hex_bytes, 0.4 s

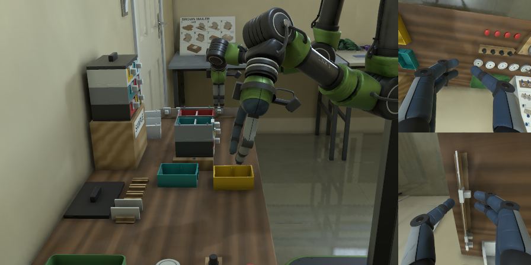R 64 473 1610, 0 99 14, -4 14 -99, 36, tips 0 -27 146, 12 26 147, -12 26 146. L 70 326 763, -25 97 2, -4 1 -100, 21, tips 0 20 145, 12 -19 147, -12 -19 147. Base. Camera 542, -1 35 94, 100 3 0

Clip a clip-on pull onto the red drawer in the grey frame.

8027F780680181580DB6B800800800800800800800800800800800800800800800D3F800800800800800800800800800800800800
